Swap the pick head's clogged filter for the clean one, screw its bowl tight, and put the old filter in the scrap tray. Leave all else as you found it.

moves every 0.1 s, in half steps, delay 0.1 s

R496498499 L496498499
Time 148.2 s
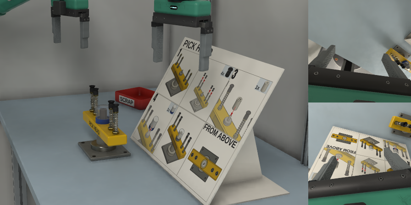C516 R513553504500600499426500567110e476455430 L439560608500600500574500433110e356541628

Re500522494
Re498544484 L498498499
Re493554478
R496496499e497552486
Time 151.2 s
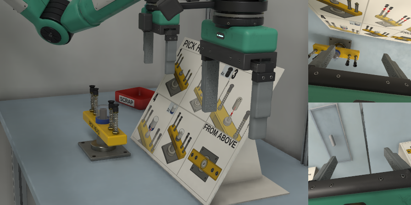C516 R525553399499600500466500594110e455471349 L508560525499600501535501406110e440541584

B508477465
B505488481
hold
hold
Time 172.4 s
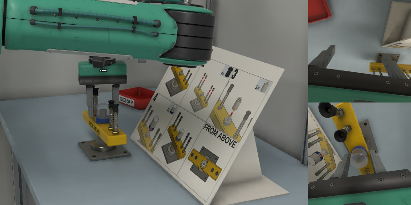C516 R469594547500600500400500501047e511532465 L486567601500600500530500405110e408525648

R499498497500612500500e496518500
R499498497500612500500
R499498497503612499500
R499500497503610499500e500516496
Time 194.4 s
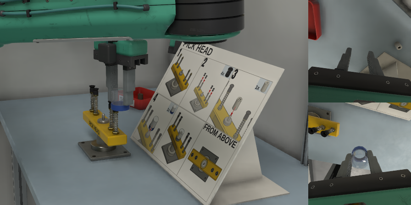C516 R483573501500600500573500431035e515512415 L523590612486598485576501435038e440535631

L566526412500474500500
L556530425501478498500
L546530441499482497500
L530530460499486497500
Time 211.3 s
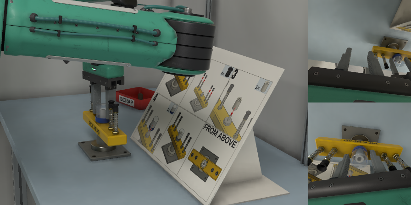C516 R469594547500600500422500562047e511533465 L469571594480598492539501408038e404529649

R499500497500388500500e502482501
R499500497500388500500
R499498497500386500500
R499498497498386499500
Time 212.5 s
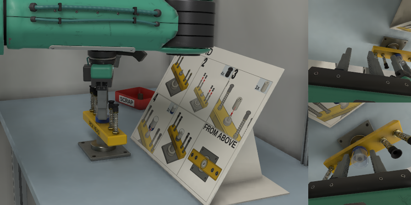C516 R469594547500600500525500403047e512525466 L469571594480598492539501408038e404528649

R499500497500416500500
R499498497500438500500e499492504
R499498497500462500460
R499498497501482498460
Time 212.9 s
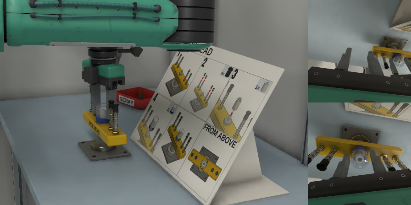C516 R469594547500600500572500431047e512523466 L469571594480598492539501408038e404528649

R499500497500494500460
R499498497500500500490
R499498497501506498490
R499498497500528500490
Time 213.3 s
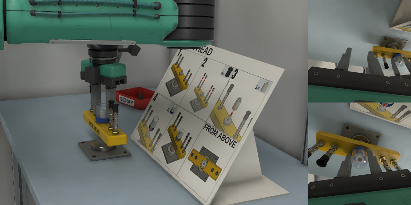C516 R469594547500600500575500434035e512524466 L469571594480598492539501408038e404528649

R499498497500556500500
R499498497501584498500
R499498497501602498500e500508500
R499498497501610498500
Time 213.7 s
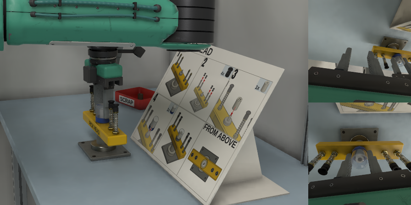C516 R469594547500600500528500404035e512525466 L469571594480598492539501408038e404528649

R498498499501612498500
R498498499501614498500e501508498
R498498499503612499500
R498498499501612498500
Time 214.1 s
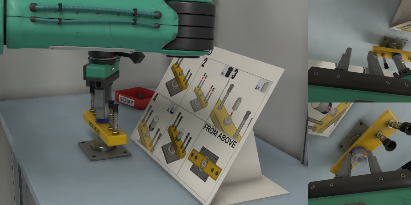C516 R469594547499600500457499410035e512528465 L469571594480598492539501408038e404529649

R498498499501612498500e501508498
R498498499501612498500
R498498499501614498500
R498498499501614498500
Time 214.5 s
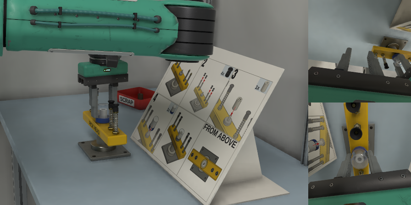C516 R469594546499600500404499471035e512530465 L469571594480598492539501408038e404529649

R500498500501612498500
R500498500501612498500
R500498500501614498500e497512501
R500498500501612498500
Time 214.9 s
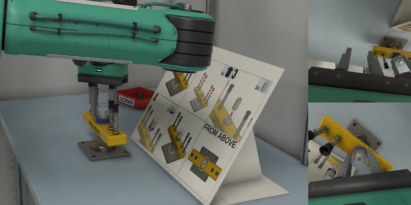C516 R469594546499600500414499551035e511534464 L469571594480598492539501408038e404529649

R500498500501612498500
R500498500501612498500
R501498498501612498500e498514499
R501498498501614498500
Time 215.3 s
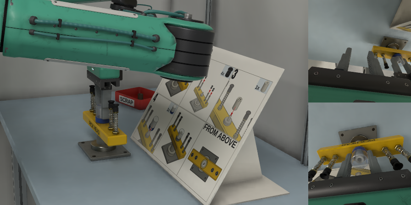C516 R469594547499600500490500599035e511538464 L469571594480598492539501408038e404529649

R501498498501610498500
R501498498501602498500
R501498498501586498500
R501498498500562500500
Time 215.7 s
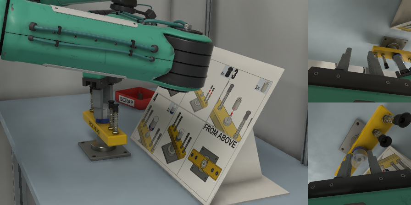C516 R469594547500600500554500584035e510542464 L469571594480598492539501408038e404529649

R501498498500538500500e500500500
R501498498501518498500
hold
hold
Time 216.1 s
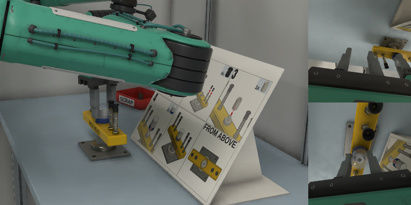C516 R469594547500600500573500568035e510543464 L469571594480598492539501408038e404529649

R501498498500500500514
R501498498500500500512
hold
hold
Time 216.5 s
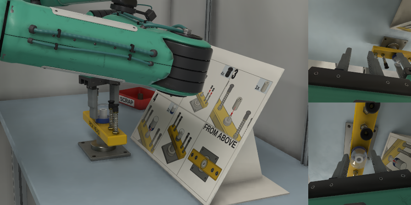C516 R469594547499600500573500568047e510543464 L469571594480598492539501408038e404529649

R497498497501494498500
R497498497501472498500
R499498497500444500500
R499498497498418499500
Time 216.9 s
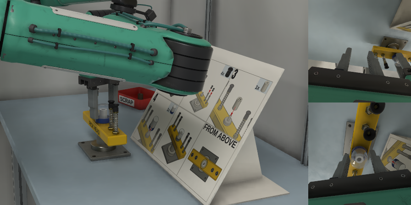C516 R469594547500600500563500578047e510541464 L469571594480598492539501408038e404529649

R499500497498398499500
R499498497500390500500e504478501
R499498497500388500500
R499498497500388500500
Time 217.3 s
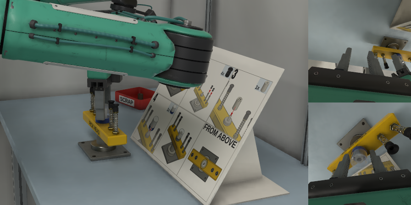C516 R469594547500600500483500598047e511537464 L469571594480598492539501408038e404529649

R499498497500388500500e501482503
R499498497498388499500
R499498497498388499500
R499500497500390500500e500484504
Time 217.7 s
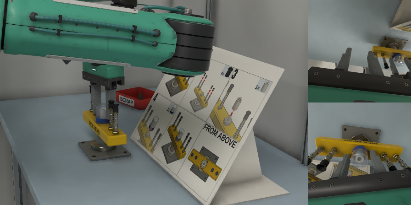C516 R469594547500600500422500562047e511534465 L469571594480598492539501408038e404528649

R499498497500388500500
R499498497500386500500
R499498497500388500500
R499498497498388499500e500484506
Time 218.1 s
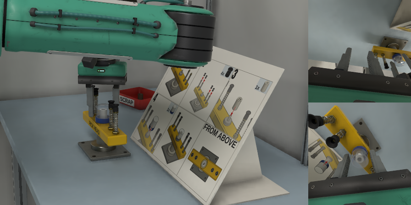C516 R469594547500600500401500483047e512530465 L469571594480598492539501408038e404528649

R499498497498390499500
R498498499500388500500
R499498497500386500500e499488502
R499498497500388500500
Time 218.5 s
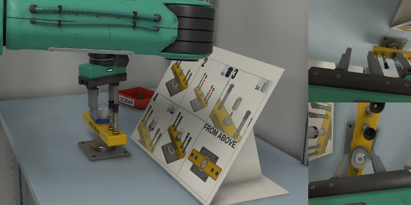C516 R469594547500600500445500416047e512527465 L469571594480598492539501408038e404528649

R499498497500388500500
R497500497500386500500
R499498497500390500500e501486503
R499498497500400500500
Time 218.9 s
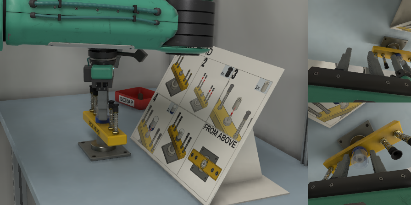C516 R469594547500600500525500403047e512525466 L469571594480598492539501408038e404528649

R499496497500414500500
R498496499500438500500
R497498497500462500460
R497500497500482500460
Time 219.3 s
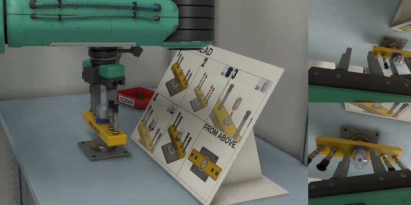C516 R469594547500600500572500431047e512524466 L469571594480598492539501408038e404529649

R499498497500494500460
hold
R499500497501506498500
R499500497501528498500
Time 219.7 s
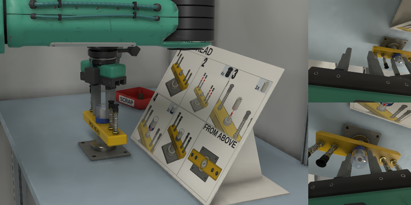C516 R469594547500600500575500434035e512524466 L469571594480598492539501408038e404529649

R499500497500556500500e500498500
R499500497500584500500
R498500499501602498500
R498500499503612499500
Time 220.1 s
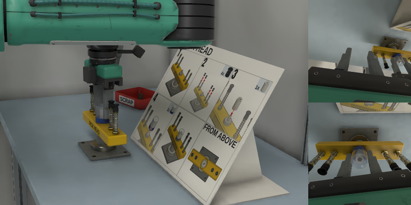C516 R469594547500600500537500407035e512524466 L469571594480598492539501408038e404528649

R498500499503612499500
R498500499501612498500
R498500499503614499500e501508498
R498500499503612499500
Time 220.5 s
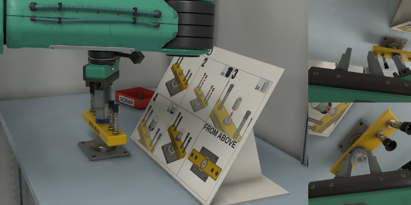C516 R469594547499600500447499415035e512527466 L469571594480598492539501408038e404529649

R498500499501610498500
R498500499503614499500
R498500499503614499500
R498500499501612498500e498514499
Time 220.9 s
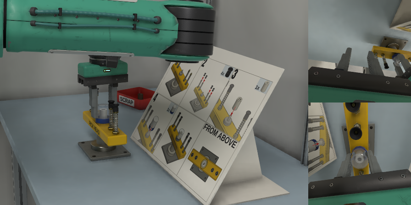C516 R469594547499600500404499471035e512530465 L469571594480598492539501408038e404529649

R498498499501612498500
R500500500501614498500
R500498500501612498500e497516501
R500498500501614498500
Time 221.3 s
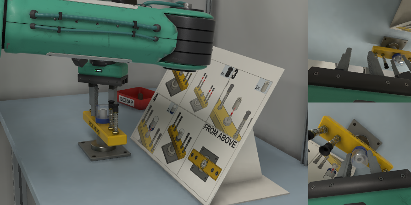C516 R469594547499600500414499551035e511534465 L469571594480598492539501408038e404528649

R501498498501614498500
R501498498501612498500e498514499
R501498498501610498500
R501498498501612498500
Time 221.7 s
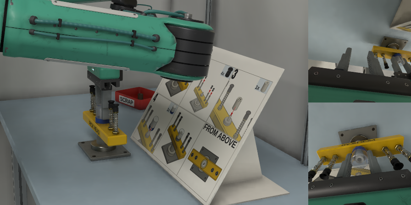C516 R469594547499600500479500598035e511537464 L469571594480598492539501408038e404529649

R501498498501612498500
R501498498501602498500e495518502
R499498497501586498500
R499498497500562500500
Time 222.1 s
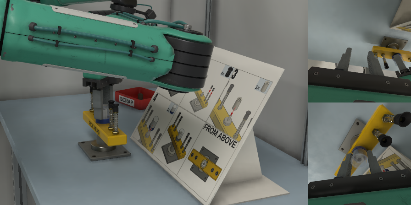C516 R469594547500600500560500580035e510542464 L469571594480598492539501408038e404528649

R499498497500538500500
R499498497501518498500
hold
hold
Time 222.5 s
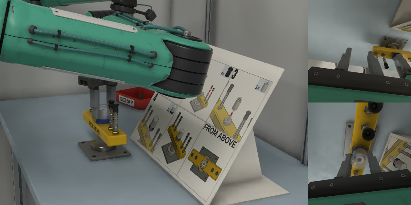C516 R469594547500600500573500568035e510543464 L469571594480598492539501408038e404529649

R499498497500500500514
R499498497500500500512
hold
hold
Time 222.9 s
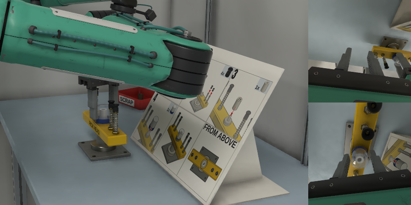C516 R469594547499600500573500568047e510543464 L469571594480598492539501408038e404529649

R499498497501496498500
R499498497500472500500
R499498497500444500500e503482503
R499498497498418499500
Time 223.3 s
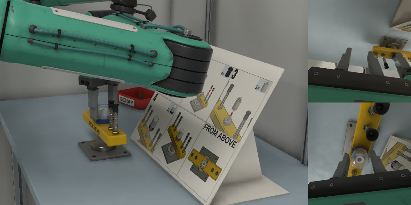C516 R469594547500600500551500586047e510542464 L469571594480598492539501408038e404529649

R499498497498398499500
R498500499500390500500
R499498497500388500500e504478501
R499498497500386500500
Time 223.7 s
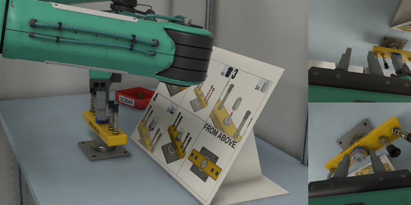C516 R469594547500600500483500599047e511537464 L469571594480598492539501408038e404529649

R499498497500388500500
R499498497500388500500e500482504
R499498497500388500500
R499498497498388499500
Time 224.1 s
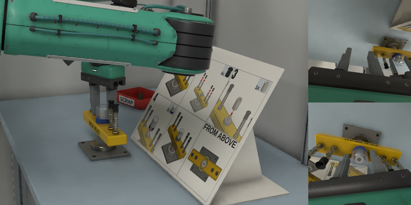C516 R469594547500600500416500553047e511533465 L469571594480598492539501408038e404528649

R499498497498388499500e500484506
R498498499500386500500
R499498497500388500500
R500498496500388500500e502482501
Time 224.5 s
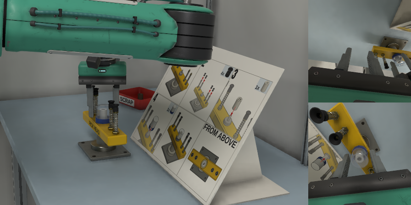C516 R469594547500600500404500473047e512530465 L469571594480598492539501408038e404528649

R499498497500390500500
R498498499500388500500
R499498497498388499500
R499498497498388499500e498490506
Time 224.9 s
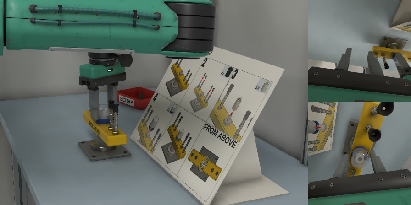C516 R469594547500600500454500411047e512527465 L469571594480598492539501408038e404529649

R497498497500388500500
R497500497500388500500
R499500497500390500500e501488503
R500498500500400500500 Le502502501
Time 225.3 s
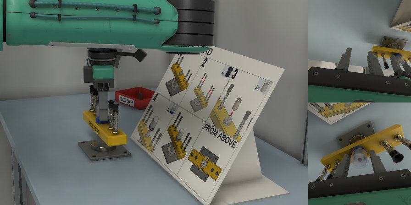C516 R469595547500600500534500406047e512525466 L469571594480598492539501408038e404529649

R499496497500412500500
R499496497500438500500
R497500497500462500460
R499498497500482500460
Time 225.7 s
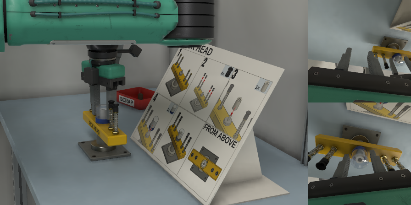C516 R469594547500600500575500434047e512523466 L469571594480598492539501408038e404528650

R499498497500494500460
hold
hold
hold
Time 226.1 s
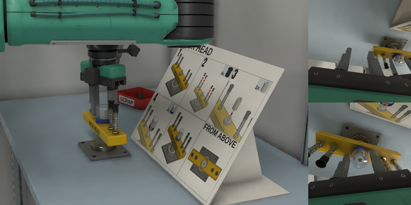C516 R469594547500600499576500435035e512523466 L469571594480598492539501408038e404528650

R499498497502500501464
hold
R499498497500506500500
R499498497500528500500
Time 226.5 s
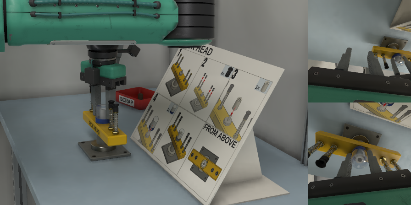C516 R469594547500600500575500434035e512523466 L469571594480598492539501408038e404528650

R499498497503554499500
R499498497503582499500
R498498499502602501500
R498498499503608499500e501506498
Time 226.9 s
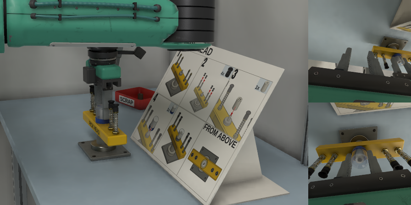C516 R469594547500600500528500404035e512525466 L469571594480598492539501408038e404528650

R498498499503610499500
R498498499503610499500
R498498499503610499500
R498498499503610499500
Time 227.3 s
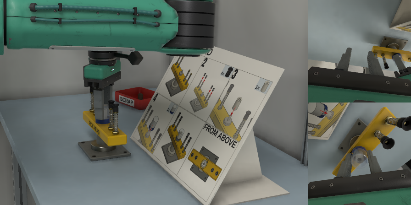C516 R469594547499600499449499414035e512527465 L469571594480598492539501408038e404528650

R498498499501610498500e500506500
R498498499501610498500
R498498499501610498500
R498498499501610498500
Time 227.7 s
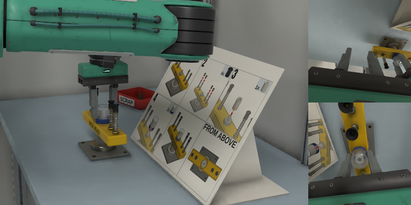C516 R469594547499600500401499487035e512530465 L469571594480598492539501408038e404528650

R500498500501612498500
R500498500501612498500
R500498500501612498500
R500498500501610498500e498510499
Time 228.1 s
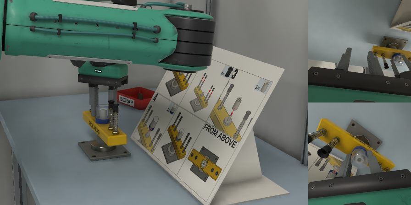C516 R469595547499600500423499564035e511534464 L469571594480598492539501408038e404528650

R500498500501610498500
R501498498501612498500
R501498498499608497500
R501498498499598497500
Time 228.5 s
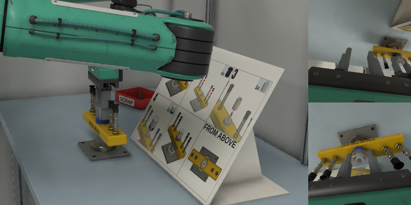C516 R469595547499600500484500599035e511537464 L469571594480598492539501408038e403528650

R501498498501582498500e497510501
R501498498501566498500
R501498498498556499500
R501498498500546500500
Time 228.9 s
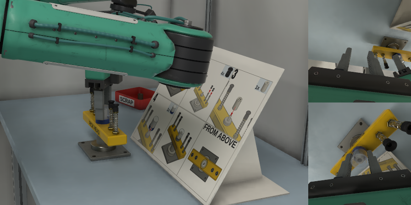C516 R469595547499600500535500594035e510540464 L469571594480598492539501408038e404528650

R501498498501536498500
R501498498498522499500
R499498497500512500500
hold
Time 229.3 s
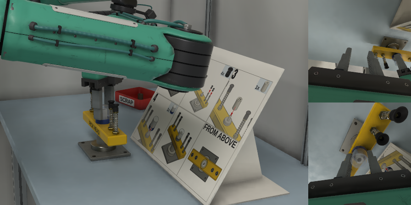C516 R469595547500600500548500588035e510541464 L469571594480598492539501408038e404528650

R498498499
R498498499500506500517
hold
hold
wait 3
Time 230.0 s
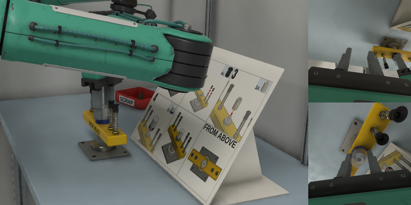C516 R469595547500600500548500587048e510541464 L469571594480598492539501408038e404528650

R499494497500502500500
R498472495500496500500
R498444495500490500500
R499424497500486500500
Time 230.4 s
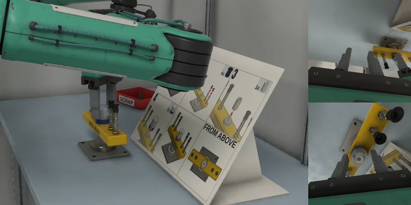C516 R469591547500600500547500588052e511538464 L469571594480598492539501408038e404528650

R498414499500482500500e506448507
R496414499500482500500e503448508
R497422497500484500500e502456507 Le503506499
R497436497500488500500e503462503
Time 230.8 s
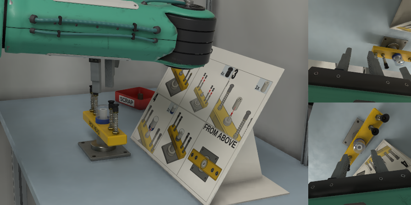C516 R469573547500600500536500593052e512527466 L469571594480598492539501408038e404528650

R497450497500490500500e498472506 Le502504501
R499466497
hold
hold
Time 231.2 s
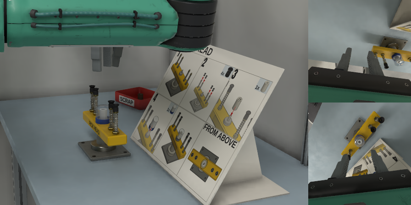C516 R469564547500600500531500595052e512523466 L469571594480598492539501408038e404528649

hold
hold
hold
hold
